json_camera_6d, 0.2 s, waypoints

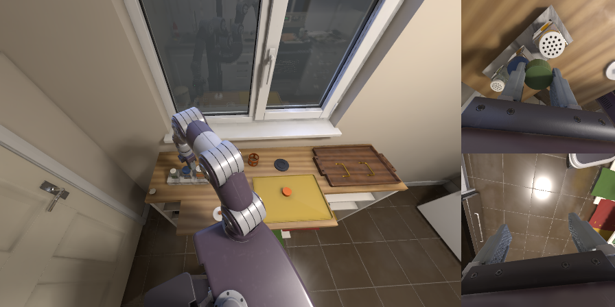R 472 747 275, 0 62 79, -40 -72 57, 94. L -228 67 889, 1 61 79, 66 59 -46, 41. Base. Head 67 52. Camera 1762, 0 -62 -78
{"right": {"position": [0.472, 0.747, 0.275], "rotation": [-0.917, 0.312, -0.248, -0.398, -0.721, 0.568], "gripper": 0.094}, "left": {"position": [-0.228, 0.067, 0.889], "rotation": [0.750, -0.527, 0.400, 0.662, 0.591, -0.462], "gripper": 0.041}, "base": [0.000, 0.000, 0.000], "head": [1.161, 0.901]}

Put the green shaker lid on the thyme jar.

{"right": {"position": [0.472, 0.747, 0.275], "rotation": [-0.917, 0.311, -0.248, -0.398, -0.720, 0.568], "gripper": 0.094}, "left": {"position": [-0.291, 0.058, 0.880], "rotation": [0.531, -0.669, 0.519, 0.847, 0.423, -0.321], "gripper": 0.034}, "base": [0.000, 0.000, 0.000], "head": [1.159, 0.901]}
